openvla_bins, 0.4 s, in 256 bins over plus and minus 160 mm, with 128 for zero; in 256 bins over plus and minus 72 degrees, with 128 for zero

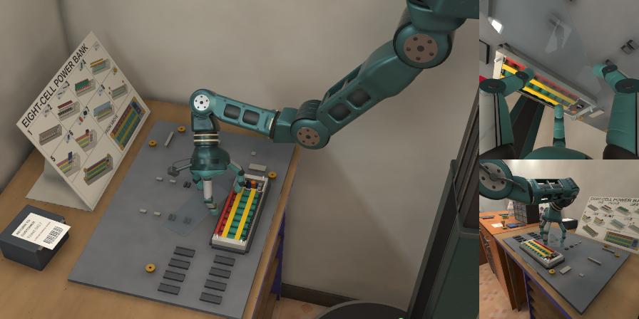R -51 87 1659, 19 75 63, 20 -66 72, 96, tips 0 -53 152, 59 34 152, -41 24 152. Base. Camera 1267, 0 -73 -68

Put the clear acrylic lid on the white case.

110 137 108 129 100 115 140 128 128 128 128 128 128 128 128 128 128 128 128
